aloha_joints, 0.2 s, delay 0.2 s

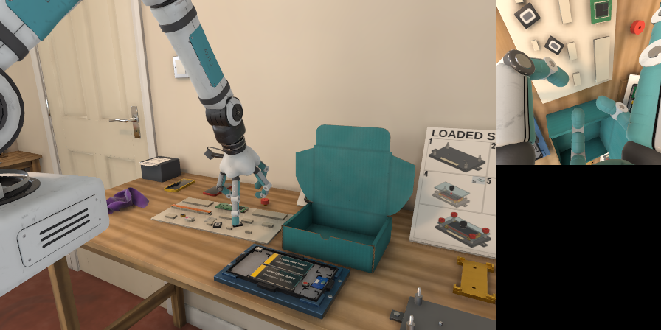R joints 14 40 107 -1 12 57, 642 -150 103, 34 -9 -93, 29 -94 20, 48, tips 0 -32 133, 112 -36 130, 19 26 133, -19 25 133, -113 -37 129. Torso joints 742. Base. Camera -210 -449 442, 91 32 -27, 32 -95 -4
[0.252, 0.694, 1.865, -0.012, 0.218, 1.001, 0.30, 0.000, -0.032, 0.133, 0.112, -0.036, 0.130, 0.019, 0.026, 0.133, -0.019, 0.025, 0.133, -0.113, -0.037, 0.129, 0.742, 0.000, 0.000, 0.000]

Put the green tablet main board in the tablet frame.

[0.171, 0.836, 1.605, 0.009, 0.442, 0.385, 0.30, 0.000, -0.032, 0.133, 0.113, -0.037, 0.129, 0.019, 0.026, 0.133, -0.019, 0.026, 0.134, -0.113, -0.037, 0.129, 0.742, 0.000, 0.000, 0.000]
